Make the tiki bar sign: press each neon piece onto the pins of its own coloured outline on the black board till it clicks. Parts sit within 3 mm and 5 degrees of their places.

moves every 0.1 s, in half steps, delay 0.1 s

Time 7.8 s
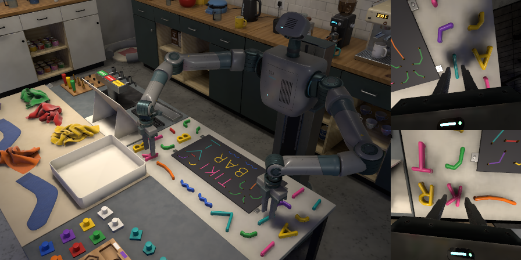C535 R438785606500600500558500419057e471691681 L574785498500600500554500416033e659709499

R498538500 L498538500e492516502
R498538500 L498536500e492514502
R500530502 L500526502500500500500e492510502
R502520502 L502518502e492510502
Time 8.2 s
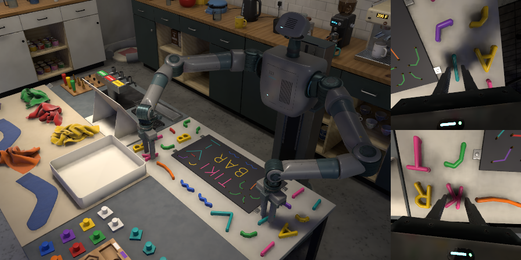C535 R437792606500600500558500419057e472695679 L573791498500600501554501416033e658712499

R502508502 L502508502e492504500
hold
hold
hold
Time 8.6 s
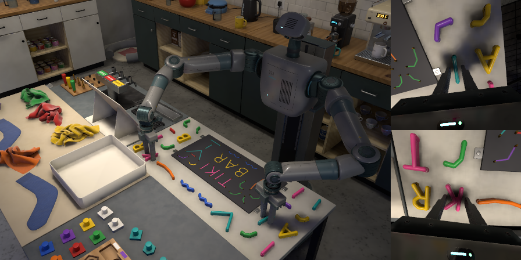C535 R437793606500600500558500419057e472695679 L573793498500600501554501416033e658712499

hold
R502496502500500502463 L502498502500500500467
hold
hold
hold
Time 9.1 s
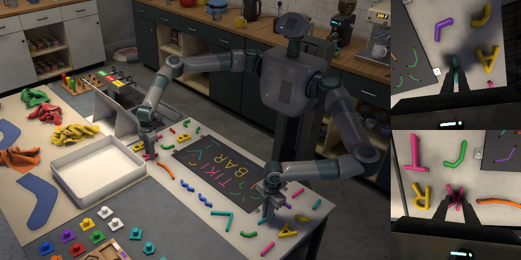C535 R438793606499600500558501419034e472695679 L573793498500600501554501416010e658712499

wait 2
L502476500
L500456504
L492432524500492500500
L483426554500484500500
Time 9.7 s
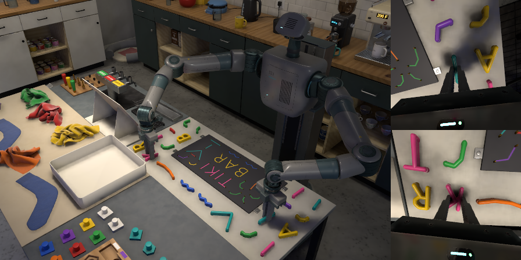C535 R438793606499600500558501419034e472695679 L573789498500600501555501416010e658710499

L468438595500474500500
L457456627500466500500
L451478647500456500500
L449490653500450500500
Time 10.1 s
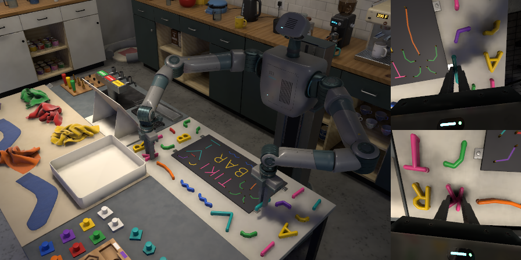C535 R438793606499600500558501419034e472695679 L568779514499600500567500426011e650708499

L449496655502446500500e396516516
L449498657502444500500e386516522
L449498657502442500500
L449498657502442500500
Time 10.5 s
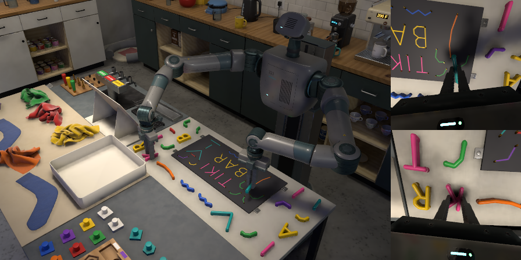C535 R437793606499600500558501419034e472695679 L558778540500600499587500451010e631711502

L449498655502444500500
L449498655500444500500
L449498655500444502500
L449498655500442502500
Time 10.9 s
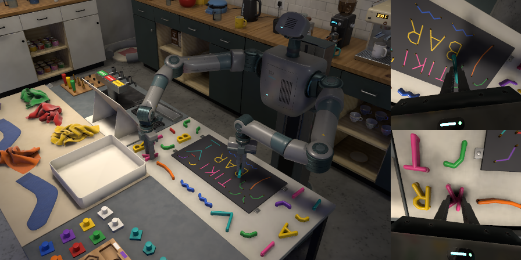C535 R437793606500600500558501419034e472695679 L549778567500600500598500482010e608715511

L449498655502442502500
L449498655502444500500
L449498655502444502500
L449498655500444502500
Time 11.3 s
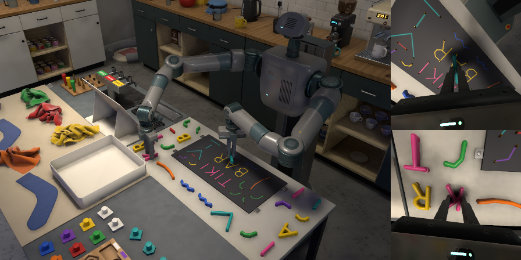C535 R437793606500600500558500419034e472695679 L540778593500600500599500516010e586719528

L451500653500444502500
L453504651500444502500e402488618
L457512639500448502500e416482612
L462520619500454502500
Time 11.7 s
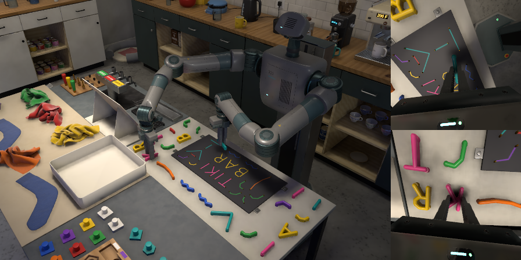C535 R437793606500600500558500419034e472695679 L531779619500600499588500547010e569719548

L472530587502464502500
L483532558502474502500
L493524530502484502500
L498512512
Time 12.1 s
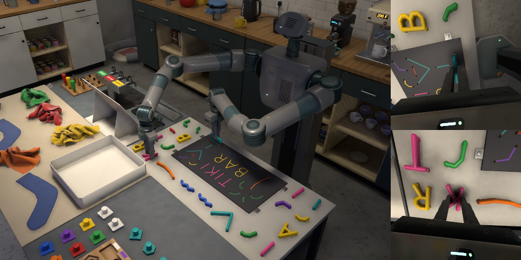C535 R437793606500600500558500419034e472695679 L526784634500600499577500564010e563722559

hold
hold
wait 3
L504498498
hold
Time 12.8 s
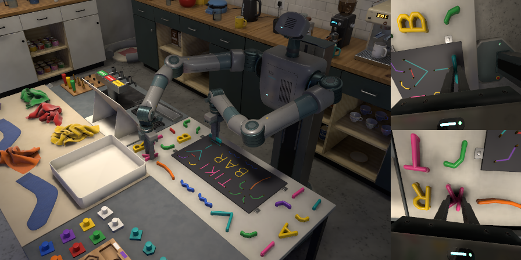C535 R437793606500600500558500419034e472695679 L525785635500600500575500566010e563722559

hold
hold
L504508500
L504518500
L504524500
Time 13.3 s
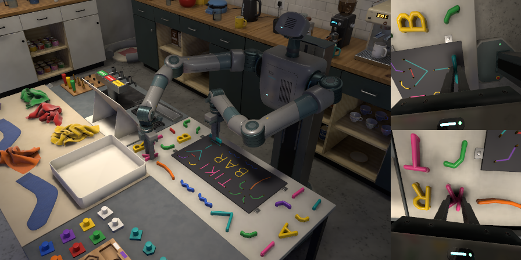C535 R437793606500600500558500419034e472695679 L526786635500600500575500566010e564723559

L504524500
L504528500
L504532500
L502532500
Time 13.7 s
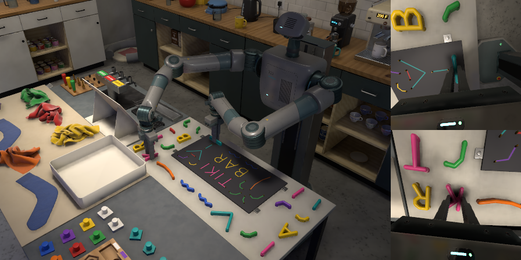C535 R437793606500600500558500419034e472695679 L526790635500600500575500566010e564725559

L502534500
L502536500
L502534500
L502522500
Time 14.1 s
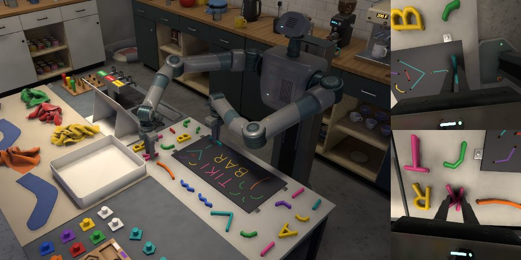C535 R438793606499600500558501419034e472695678 L526791635499600499575501566010e564725560

L502508500
L502506500
L502504500
hold
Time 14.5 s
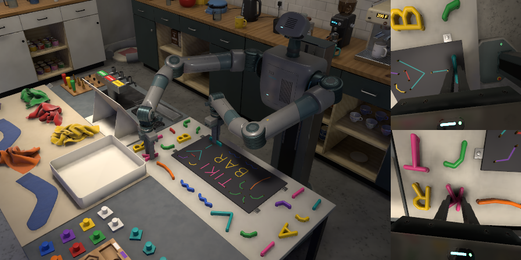C535 R437793606500600500558500419034e472695679 L526791635500600500575501566010e564725559

hold
L502502500500500500510
R502494500 L502500500500500500507
R502480500
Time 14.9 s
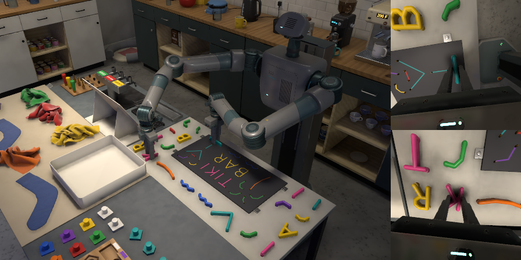C535 R437793606500600500558500419034e472695679 L526791635500600499575501566017e564726559

R504460500 L502490500
R512442496 L504476500
R522436492 L506460496
R548446483500498498500 L517444472500494500500
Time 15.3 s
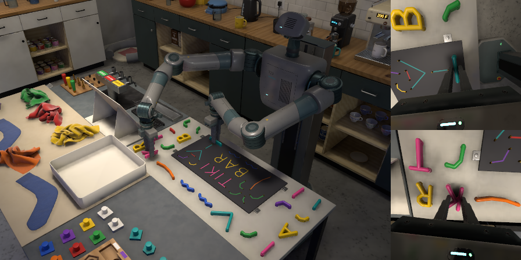C535 R439785606499600500558500419034e471691680 L526788635500600499575501566017e564724559

R569458473 L531438441500488500500
R587472464500496500500 L546446401500480500500
R593480460e506476480 L561464371500474500540
R597488462500496500500 L569482355500466500540
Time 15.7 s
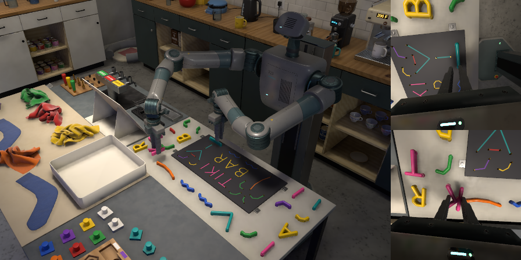C535 R451780600499600500560500420033e472686679 L532779621499600500568501573035e571719545

R597494462 L573492348500460498540
R597496462500496498500 L573496348500458498531
R595498462 L575498348500456498500
R595498462500496500500 L575500348500456498500
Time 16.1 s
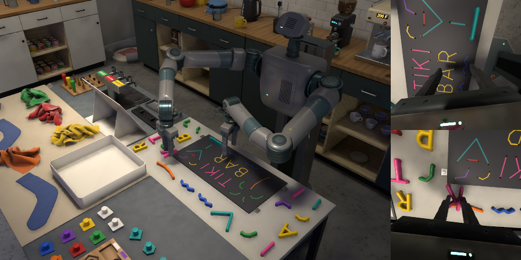C535 R467779594499600500561500421033e473683675 L544778595500600500549500587088e591719524

R597498462500496500500 L575500348500456498500
R597498462e513494450 L575500348498458498500
R597498462500496498500e515494446 L573500348498458500500
R595498462e517494444 L573498348498458500500
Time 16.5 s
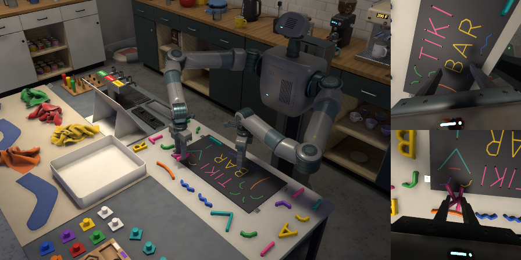C535 R484779587499600500563500422033e475682667 L557778569500600500525500597088e616718508

R595498462500496500500e519496442 L573498348500456500500
R595498462e521498440 L573498348500458498500
R593500462500496500500e523500438 L573498348500458498500
R593504462e525500437 L571498349498458500500
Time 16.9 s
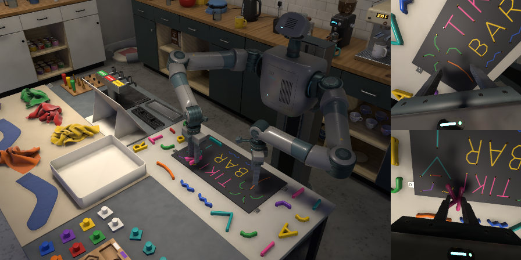C535 R500779581499600500564501424033e478681657 L569778542500600501500499600088e643715501

R591510464500496498500 L571498351498456500500
R585516468 L573498348498456500500
R571520473500496500500 L573498350498456500500
R552524481 L573500350498458500500
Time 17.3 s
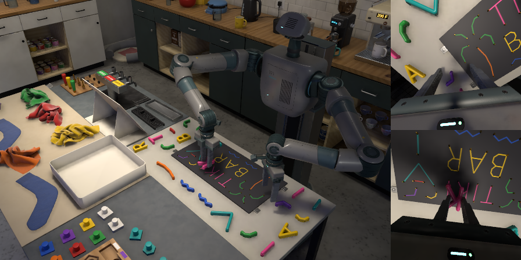C535 R514782575499600501566501425033e483682646 L582778516500600501474499597088e665712500

R534524489498498500500 L569502353498458500500
R518516496 L563506365498462498500
R508508500 L556512383498466498500
L542520411498474500500
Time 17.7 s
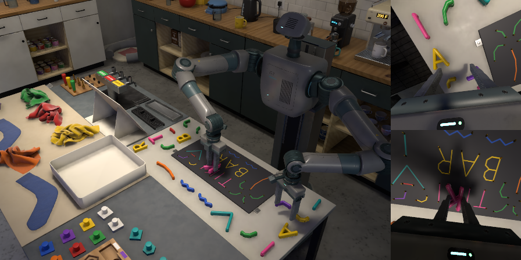C535 R519785573499600500567500425033e485684643 L593780492500600501452499588088e678710501

L531524439498480500500
L517518468498488500500
hold
hold
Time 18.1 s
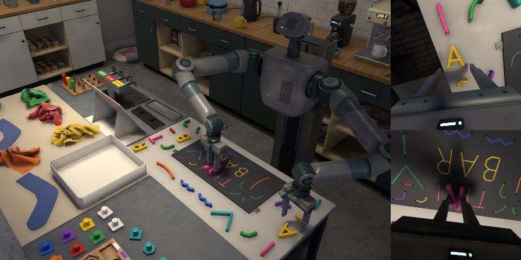C535 R519785573499600500567500425033e484684643 L597783484500600501444499583088e680711502

L500498502
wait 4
R498498502 L498498506
L496496506
hold
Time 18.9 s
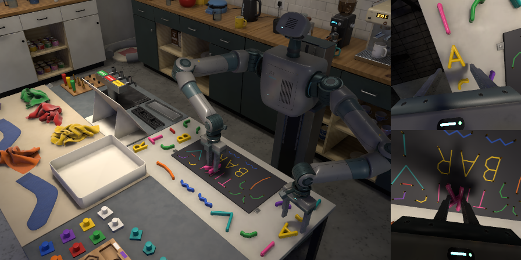C535 R519785573499600500567500425033e484684643 L597783484500600500444500583088e680711502

hold
hold
R500508504 L500504502
R500518504502500500500 L500510502
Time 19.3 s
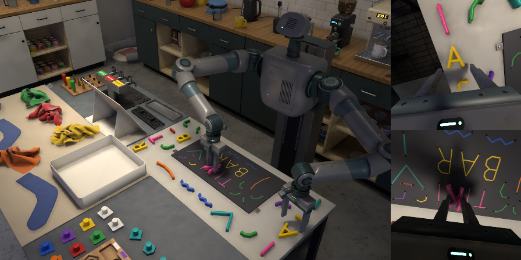C535 R519786573499600500567500425033e484684643 L597783484500600500444500583088e680711502

R500524504 L500516502
R500526502 L500518502
R500530502 L500518502
R500534502 L500518502
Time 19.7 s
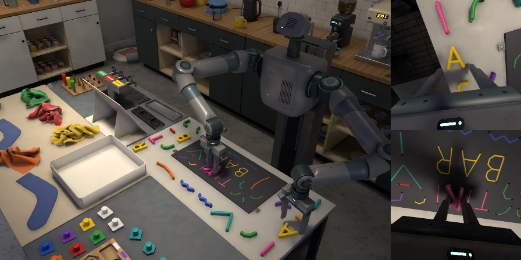C535 R519791573499600501567501425033e485688642 L597787484500600501444500583088e680712502

R500534502 L500516502
R500542504498500500500 L500516502
R500544504 L498514500
L498512500
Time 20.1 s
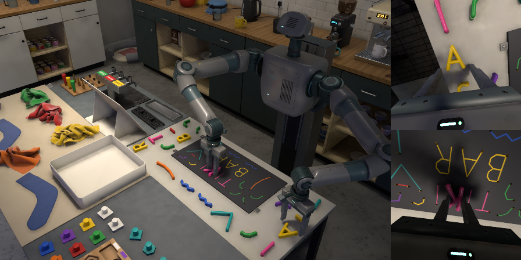C535 R519791573499600501567501425033e485689642 L597789485500600500444500583088e679713502

R500526504 L498508500
R500510504 L498504500
R500506504
L498496502498498502460
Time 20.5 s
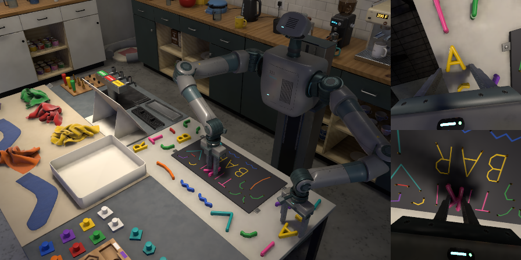C535 R519791573499600501567501425033e485688642 L597791484500600500444500583088e679714502

L500494502498498502460
L502496502500500500460
L502498502500500500485
L500498502e494496498
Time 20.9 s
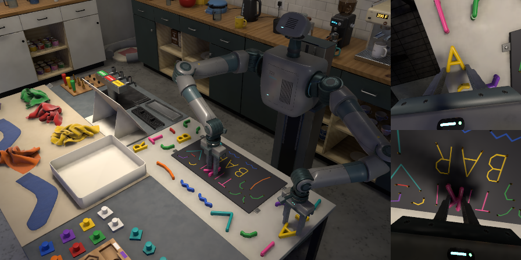C535 R519791573499600501567501425033e485688642 L597791484500600500444500583061e680714502

Le496494498
hold
hold
hold
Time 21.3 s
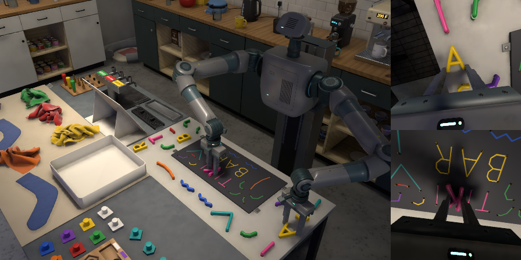C535 R519791573499600501567501425033e485688642 L597791484500600500444500583060e680713502

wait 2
R500504502500500500510
R500502502500500500507 L500494502
R500500502 L500476502
R500490502 L498456508
R500478504e500486502 L489440532
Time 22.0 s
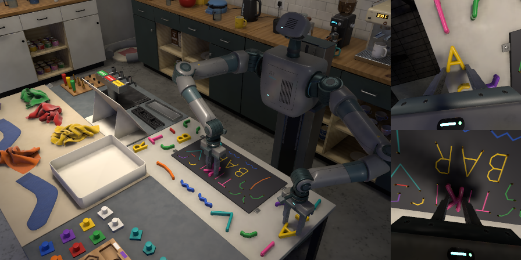C535 R519791573499600501567501425040e485688642 L597789484500600500444500583060e680712502

R500466504498502500500e500476504 L473436563
R494458498500510500500 L458450601500498498500
R486456490500522500500 L445464627
R470462479500540500500 L439482643502496500500
